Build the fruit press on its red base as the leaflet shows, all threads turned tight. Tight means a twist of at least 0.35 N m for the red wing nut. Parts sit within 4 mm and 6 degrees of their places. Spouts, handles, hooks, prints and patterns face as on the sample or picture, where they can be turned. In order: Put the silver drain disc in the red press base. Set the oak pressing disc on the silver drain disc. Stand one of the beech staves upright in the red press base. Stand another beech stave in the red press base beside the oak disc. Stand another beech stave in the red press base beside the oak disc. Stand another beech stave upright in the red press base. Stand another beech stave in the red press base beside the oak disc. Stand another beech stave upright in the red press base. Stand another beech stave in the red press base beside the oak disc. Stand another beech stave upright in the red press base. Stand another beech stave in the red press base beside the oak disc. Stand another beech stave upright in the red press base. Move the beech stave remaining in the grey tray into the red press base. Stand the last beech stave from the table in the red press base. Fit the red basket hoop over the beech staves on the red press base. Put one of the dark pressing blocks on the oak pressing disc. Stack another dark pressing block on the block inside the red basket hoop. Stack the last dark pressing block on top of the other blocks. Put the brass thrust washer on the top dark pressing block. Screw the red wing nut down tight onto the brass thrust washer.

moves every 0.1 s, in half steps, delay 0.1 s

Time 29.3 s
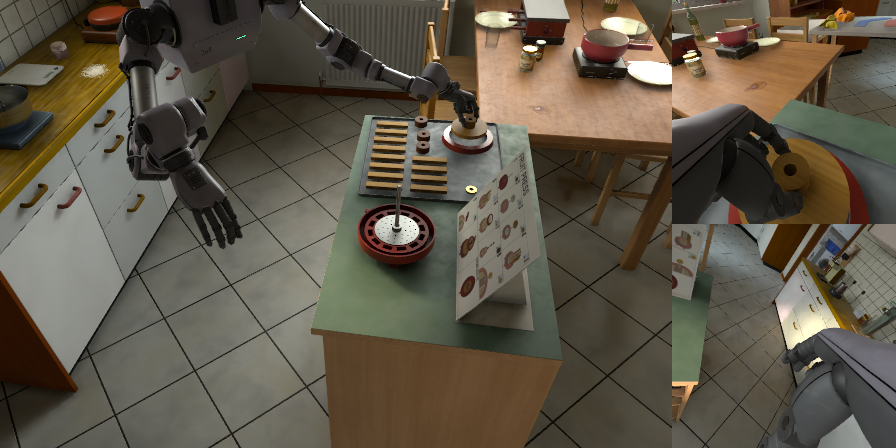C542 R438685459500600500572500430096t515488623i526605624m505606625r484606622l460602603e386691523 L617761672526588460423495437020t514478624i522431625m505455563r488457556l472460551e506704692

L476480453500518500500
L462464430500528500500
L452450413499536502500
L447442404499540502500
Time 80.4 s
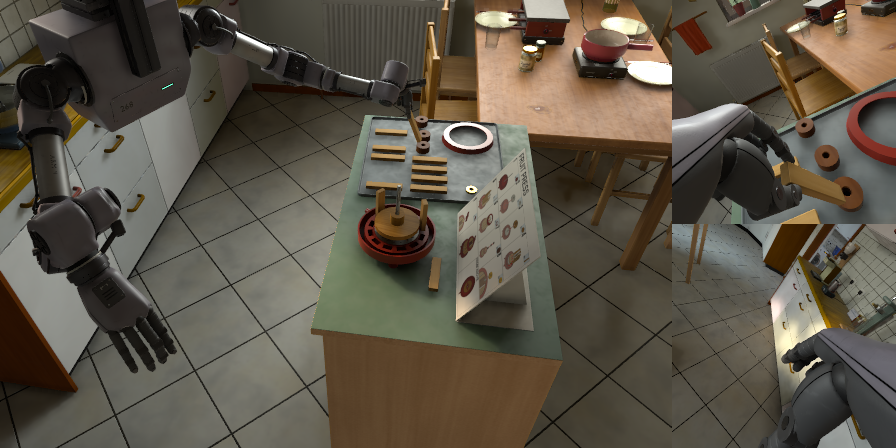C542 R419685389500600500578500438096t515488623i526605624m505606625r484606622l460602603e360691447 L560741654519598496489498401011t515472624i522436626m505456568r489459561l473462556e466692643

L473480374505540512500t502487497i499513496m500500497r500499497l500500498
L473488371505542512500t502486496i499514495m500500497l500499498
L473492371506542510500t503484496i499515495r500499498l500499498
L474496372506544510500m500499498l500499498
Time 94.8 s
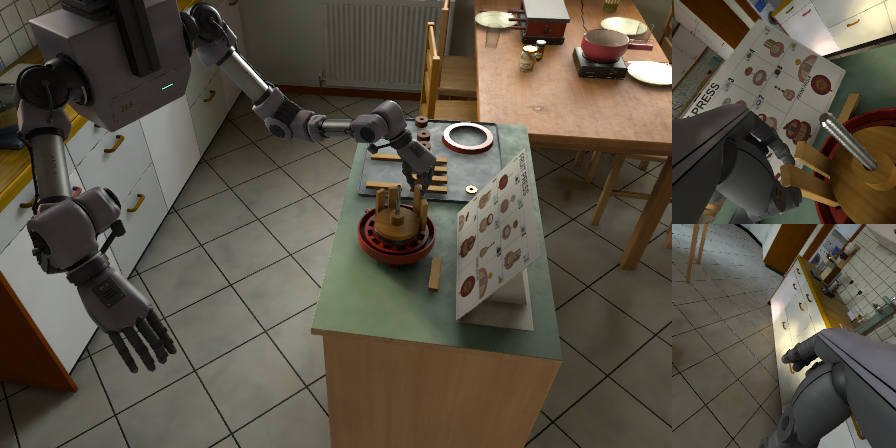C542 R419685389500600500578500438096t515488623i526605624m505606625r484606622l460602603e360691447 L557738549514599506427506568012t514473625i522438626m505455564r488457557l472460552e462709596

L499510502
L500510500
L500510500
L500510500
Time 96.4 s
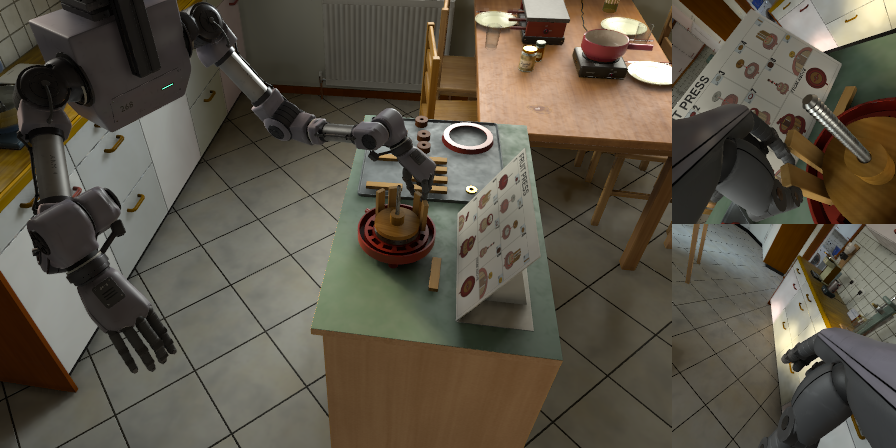C542 R419685389500600500578500438096t515488623i526605624m505606625r484606622l460602603e360691447 L557744549513599506427505568013t515474625i522437626m505455564r488457557l472460552e461709595

Lt500501500i500499500
L500498500t500501500i500499500
L499482502t500505500i500495500
L500464509499496502500i501492500m500501505r500502504l500501504
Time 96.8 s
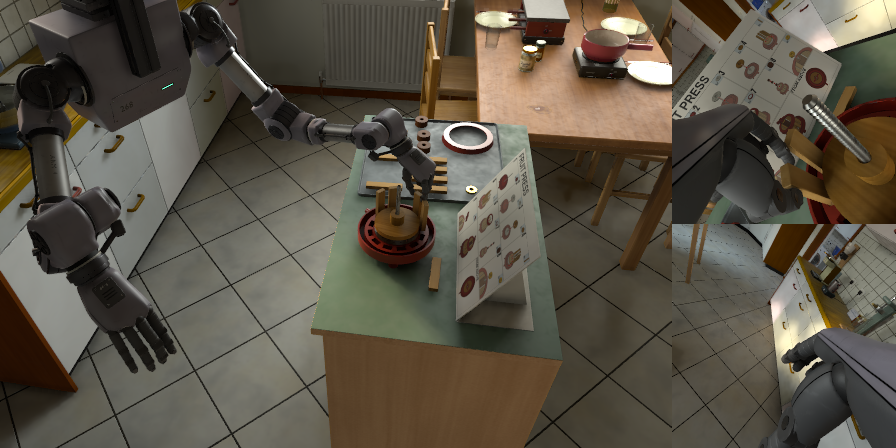C542 R419685389500600500578500438096t515488623i526605624m505606625r484606622l460602603e360691447 L557744549513599506427505568015t514476625i522436626m505455564r488457557l472460552e461709595

L498466540498480504500t501503500i501494500m500501507r500502506l501502505
L494478577497462505500t501500500m500501507r500502507l500502506
L489494603494452506500t500498500m500500505r500501505l500501504
L489496612493446505500m500500503
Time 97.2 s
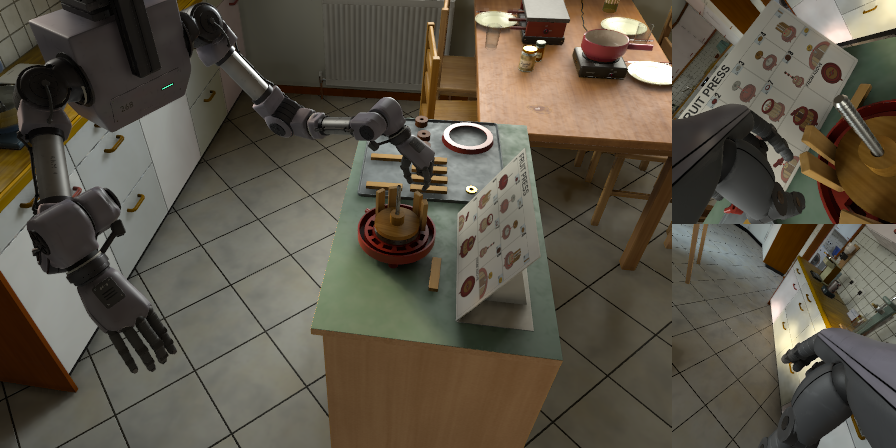C542 R419685389500600500578500438096t515488623i526605624m505606625r484606622l460602603e360691447 L557738558510599507418504557022t515479625i523429626m505457571r489459562l473462557e461710602

L486502618493444505500m500500502r500500502
L484506617493444505500l500500501
L482514616493442505500m500500501
L482520616492442502500
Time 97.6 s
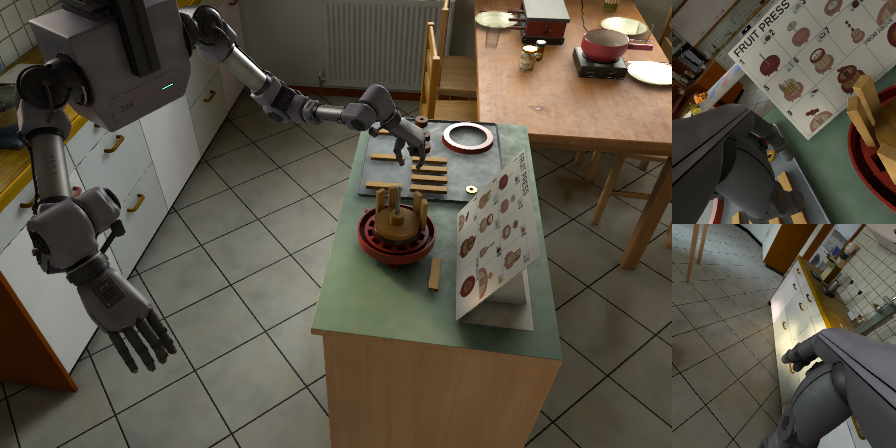C542 R419685389500600500578500438096t515488623i526605624m505606625r484606622l460602603e360691447 L553738582504600504402503519020t515478625i523429626m505457574r489460566l473463559e457709623

L480526615492442502500
L480530612490444501500
L479536614491442500500
L477538613491442500500
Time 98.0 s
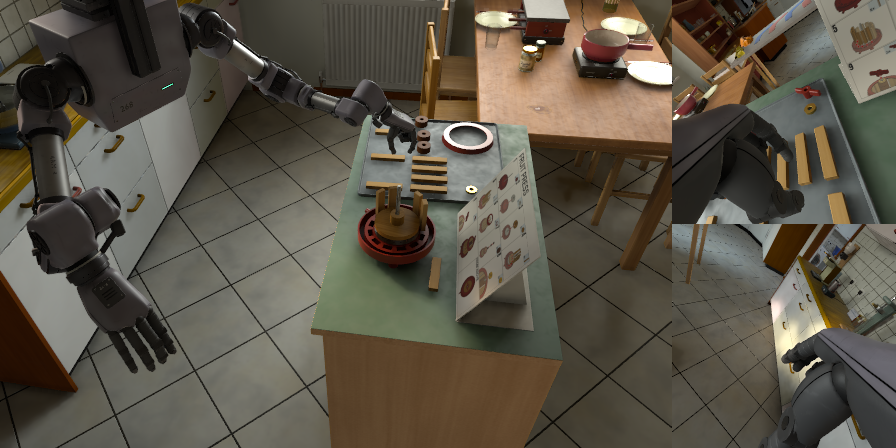C542 R419685389500600500578500438096t515488623i526605624m505606625r484606622l460602603e360691447 L549743606502600499403502477020t515478625i523429626m505457574r489460566l473463559e453702643

L479540609492442498500
L479540609491444495500
L478542611491442495500
L478540611491442495500
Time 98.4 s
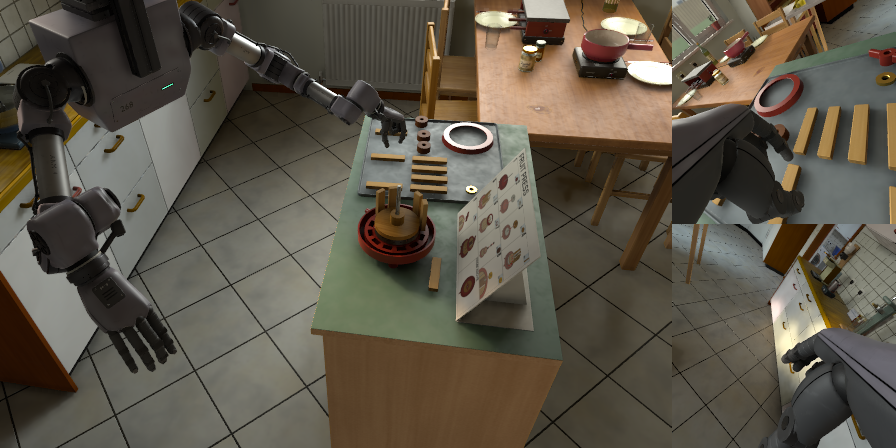C542 R419685389500600500578500438096t515488623i526605624m505606625r484606622l460602603e360691447 L545752630505600494421500439020t515478625i523429626m505457574r489460566l473463559e449694657

L479540609491442495500
L479540609494442494500
L482540608495444493500
L481540610495444493500
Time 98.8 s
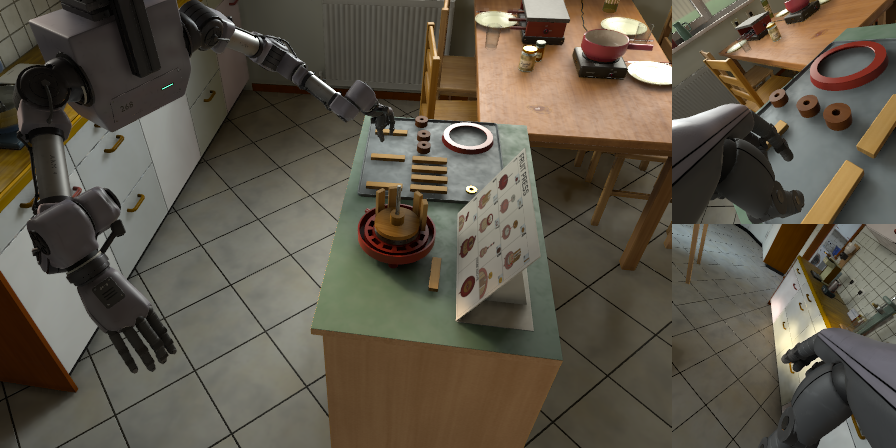C542 R419685389500600500578500438096t515488623i526605624m505606625r484606622l460602603e360691447 L540760653512599491452498412020t515478625i523429626m505457574r489460566l473463559e448688663

L481536606496446491500
L482536600498448492500
L486532579499458493500
L491524554500468496500
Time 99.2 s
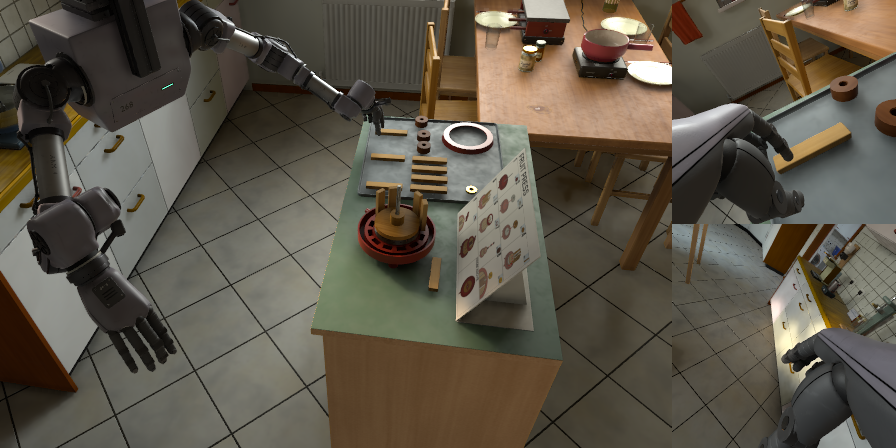C542 R419685389500600500578500438096t515488623i526605624m505606625r484606622l460602603e360691447 L537768676521598494491496401020t515478625i523429626m505457574r489460566l473463559e447689662

L495512527501484498500
hold
hold
L501500498500500500500
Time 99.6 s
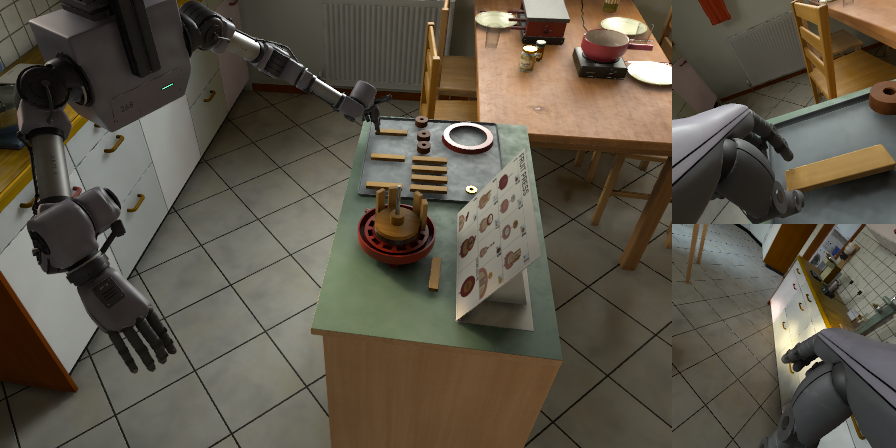C542 R419685389500600500578500438096t515488623i526605624m505606625r484606622l460602603e360691447 L535772684524597498505496400020t515478625i523429626m505457574r489460566l473463559e449692659

L501504498t500497500i499504500
L500518500500502500500t500494500i499507500
L497530501500506500500t500494500i499507500
L496524503t500494499i499508499
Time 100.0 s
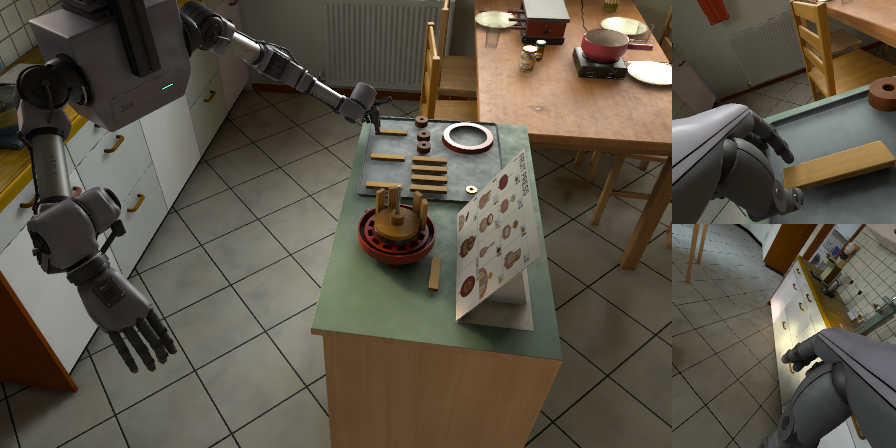C542 R419685389500600500578500438096t515488623i526605624m505606625r484606622l460602603e360691447 L535774684524597497504496400014t515474625i522434626m505457574r489460566l473463559e449693657

L499510502t501499499i500503499
L500506500t501496499i500505499m500500499r500500499l500500499
L500508500t501496499i500504499m500500498r500500498l500500498
L499508497m500500497r500500497
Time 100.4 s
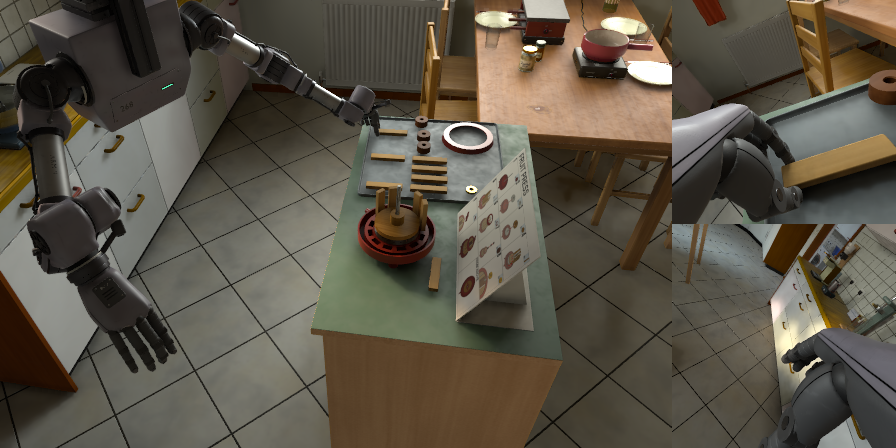C542 R419685389500600500578500438096t515488623i526605624m505606625r484606622l460602603e360691447 L535776684524597497503497400012t515474624i522437626m505457574r489460565l473463559e448695655

L499504497
L504482497
L513452498m500500499l500499499
L530424496
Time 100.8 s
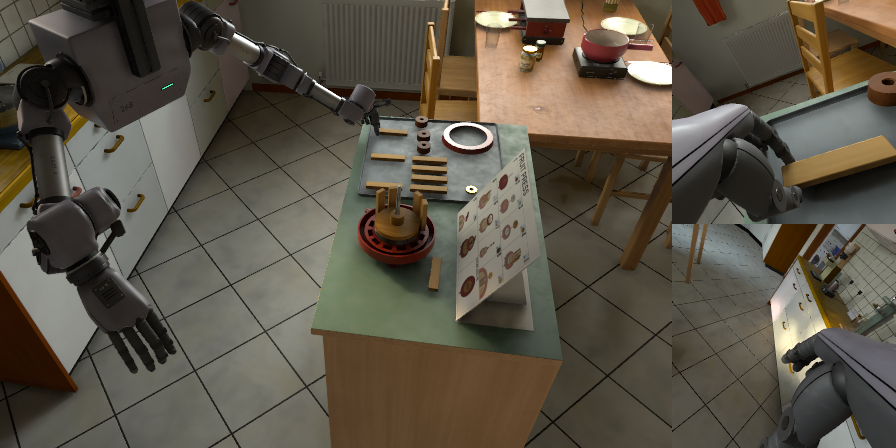C542 R419685388500600500578500438096t515488623i526605624m505606625r484606622l460602603e360691447 L536774684524597497503496400012t515473624i522436626m505457571r489460563l473463557e448694656

L544416495m500500499
L560420490
L574434490
L581454490
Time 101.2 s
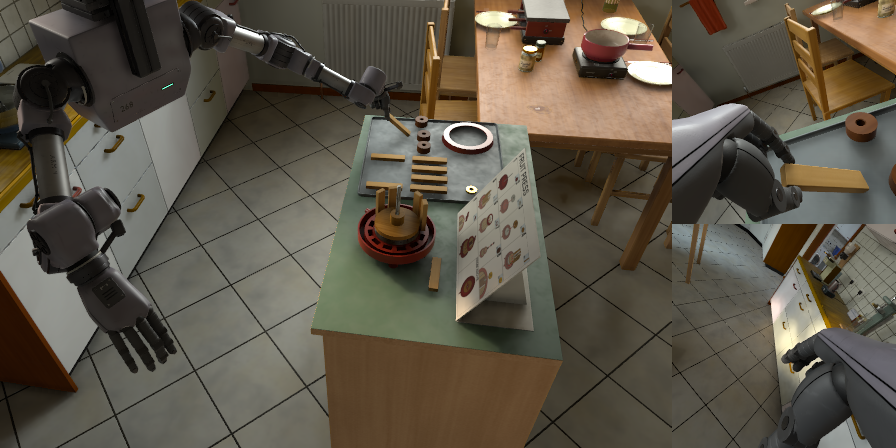C542 R419685389500600500578500438096t515488623i526605624m505606625r484606622l460602603e360691447 L546757683524597497503496400012t515473624i522436626m505457570r489460563l473462557e454685660

L584468489
L571472487
L551470489
L527478497
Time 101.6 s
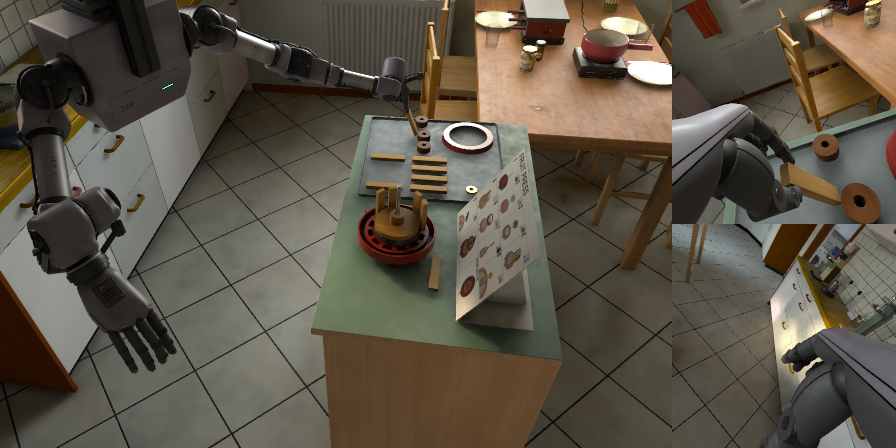C542 R419685389500600500578500438096t515488623i526605624m505606625r484606622l460602603e360691447 L562749680524597496503495400012t515473624i522436626m505457570r489460563l473462557e469688643

L511490497
hold
hold
L495486479502506501500
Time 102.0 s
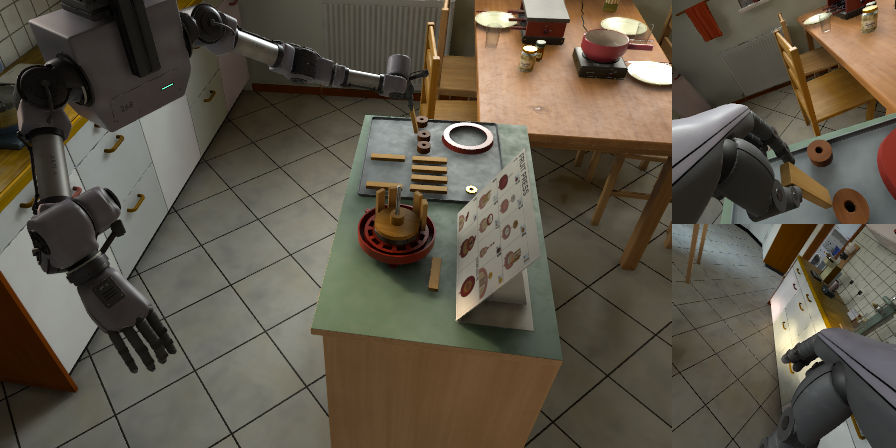C542 R419685389500600500578500438096t515488623i526605624m505606625r484606622l460602603e360691447 L564747680524597497503496400012t515473624i522436626m505457570r489460563l473462557e473687638

L492468452501512503500t501493499i500506498m500500499r500499499l500500499
L486454426501518503500t501491498i500508497m500500497r500499497l500500498
L483444406500524504500t501489498i499510497
L478440394501528507500t501488497i499511497m500500497r500500497l500500498
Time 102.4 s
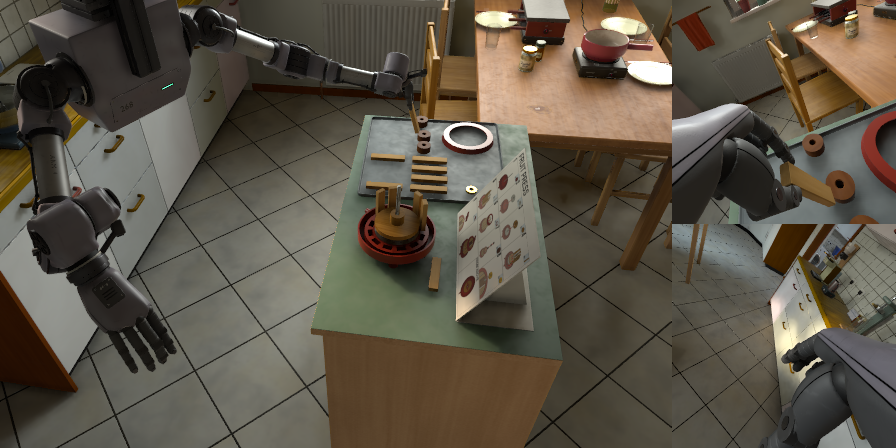C542 R419685389500600500578500438096t515488623i526605624m505606625r484606622l460602603e360691447 L562740668523597496493497400011t514473624i522437625m505457568r488459561l473462555e468687646

L478440390501528507500t502486496i499513496m500500497r500499497l500499498
L476442386502530505500t503485496i499515495m500500497l500499498
L473446387502530505500t503484495i499516494r500499498l500499498
L473450387501532507500m500499498r500499498l500499498
